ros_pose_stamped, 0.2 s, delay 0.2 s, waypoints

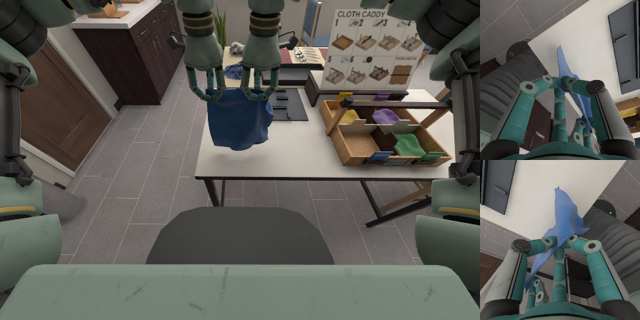R 510 -43 260, 1 0 -100, -100 -1 -1, 0, tips 0 -11 144, 5 1 142, -5 1 141. L 511 88 259, 0 0 -100, 100 1 0, 0, tips 0 9 145, 5 -3 144, -6 -4 145. Base. Head 0 54. Camera 100 6 527, 58 0 -81, 0 -100 0
right_pose: {position: {x: 0.5105, y: -0.0432, z: 0.2600}, orientation: {x: -0.710, y: 0.704, z: -0.003, w: 0.002}}
right_gripper: {position: 0.0000}
right_thumb: {thumb_x: 0.0000, thumb_y: -0.0114, thumb_z: 0.1439}
right_index: {index_x: 0.0051, index_y: 0.0014, index_z: 0.1416}
right_middle: {middle_x: -0.0054, middle_y: 0.0013, middle_z: 0.1412}
left_pose: {position: {x: 0.5113, y: 0.0878, z: 0.2592}, orientation: {x: 0.703, y: 0.711, z: -0.001, w: 0.001}}
left_gripper: {position: 0.0000}
left_thumb: {thumb_x: 0.0000, thumb_y: 0.0094, thumb_z: 0.1452}
left_index: {index_x: 0.0048, index_y: -0.0033, index_z: 0.1439}
left_middle: {middle_x: -0.0056, middle_y: -0.0041, middle_z: 0.1450}
base: {forward: 0.0000, left: 0.0000, turn_left: 0.000}
head: {pan: 0.002, tilt: 0.943}

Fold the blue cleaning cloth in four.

right_pose: {position: {x: 0.5106, y: -0.0459, z: 0.2599}, orientation: {x: -0.710, y: 0.704, z: -0.003, w: 0.002}}
right_gripper: {position: 0.0043}
right_thumb: {thumb_x: 0.0000, thumb_y: 0.0039, thumb_z: 0.1347}
right_index: {index_x: -0.0116, index_y: -0.0067, index_z: 0.1298}
right_middle: {middle_x: 0.0113, middle_y: -0.0066, middle_z: 0.1293}
left_pose: {position: {x: 0.5113, y: 0.0852, z: 0.2594}, orientation: {x: 0.703, y: 0.711, z: 0.002, w: 0.002}}
left_gripper: {position: 0.0144}
left_thumb: {thumb_x: 0.0000, thumb_y: -0.0093, thumb_z: 0.1340}
left_index: {index_x: -0.0161, index_y: 0.0091, index_z: 0.1272}
left_middle: {middle_x: 0.0171, middle_y: 0.0094, middle_z: 0.1268}
base: {forward: -0.0015, left: 0.0291, turn_left: 0.003}
